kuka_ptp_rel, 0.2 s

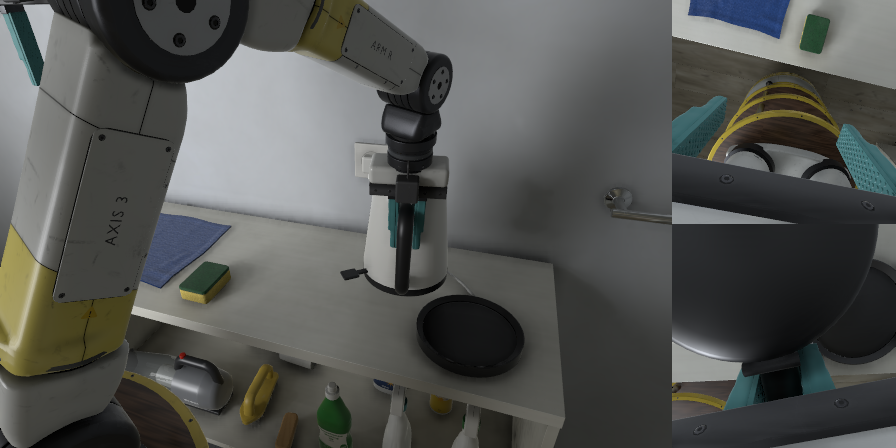R joints 23 15 -1 98 -4 58 -32, 549 -382 189, 12 3 -99, 16 -99 -1, 24. L joints -20 -1 2 83 -9 102 21, 425 91 452, 0 0 -100, 0 -100 0, 110. Camera -53 -502 577, 80 32 -51, 35 -94 -4

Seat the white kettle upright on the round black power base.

R: PTP_REL {A1 4.32, A2 -0.46, A3 -1.42, A4 -0.34, A5 1.65, A6 0.19, A7 -6.30}
R: GRIP(0.0)
